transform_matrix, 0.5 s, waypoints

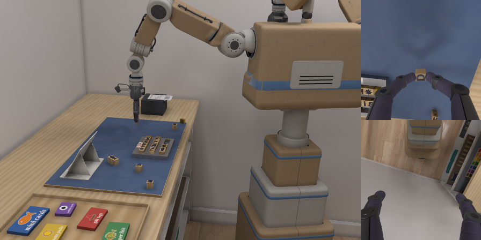R 346 -12 351, 0 0 -100, 0 100 0, 126, tips 0 -74 146, 0 74 147. L 152 638 73, 1 1 -100, 100 -9 1, 15, tips 0 16 146, 0 -16 146. Base. Camera -1377 658 629, 93 -13 -35, -13 -99 2
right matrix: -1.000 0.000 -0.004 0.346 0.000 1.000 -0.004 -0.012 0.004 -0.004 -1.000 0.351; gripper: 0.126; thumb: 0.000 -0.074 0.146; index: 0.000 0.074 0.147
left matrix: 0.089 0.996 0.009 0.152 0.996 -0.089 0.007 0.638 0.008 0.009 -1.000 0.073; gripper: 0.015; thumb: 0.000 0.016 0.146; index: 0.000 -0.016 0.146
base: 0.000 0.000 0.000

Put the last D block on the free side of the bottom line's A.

right matrix: -1.000 0.000 -0.002 0.346 0.000 1.000 -0.003 -0.012 0.002 -0.003 -1.000 0.351
left matrix: -0.679 0.735 0.001 0.043 0.735 0.678 0.006 0.574 0.004 0.005 -1.000 0.070; gripper: 0.000; thumb: 0.000 0.007 0.143; index: 0.000 -0.003 0.141
